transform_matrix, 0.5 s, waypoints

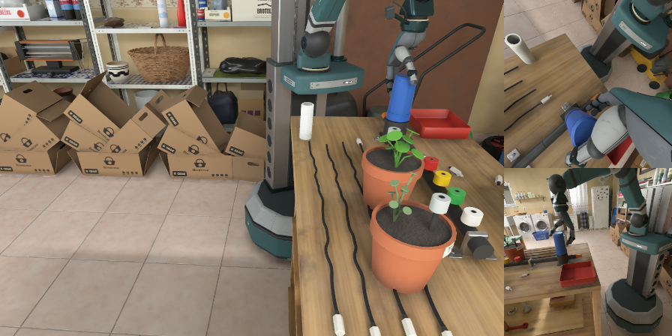R 622 -31 986, 59 -12 -80, -78 16 -60, 81, tips 14 -2 124, 21 95 125, 4 93 125. Base. Camera 1338 -658 1249, -83 25 -50, 30 96 -1
matrix: -0.204 -0.781 0.590 0.622 -0.979 0.163 -0.123 -0.031 0.000 -0.603 -0.798 0.986; gripper: 0.081; thumb: 0.014 -0.002 0.124; index: 0.021 0.095 0.125; middle: 0.004 0.093 0.125
base: 0.000 0.000 0.000

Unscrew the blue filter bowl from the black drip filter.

matrix: -0.910 -0.331 0.250 0.625 -0.415 0.726 -0.548 -0.029 0.000 -0.602 -0.798 0.986; gripper: 0.078; thumb: 0.015 0.000 0.124; index: 0.021 0.093 0.126
